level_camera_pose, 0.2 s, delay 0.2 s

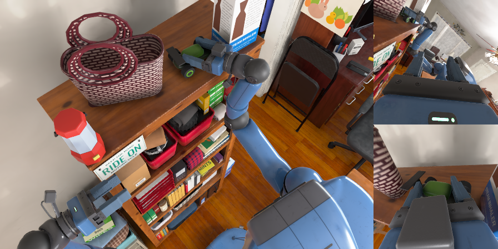R 8 737 686, -85 13 51, 51 -1 86, 73. L -180 723 222, 78 0 62, 55 -46 -69, 57. Camera 2627, -1 87 48, 100 2 0
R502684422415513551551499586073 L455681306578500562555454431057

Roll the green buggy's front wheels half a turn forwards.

R508675413413505550550498587064
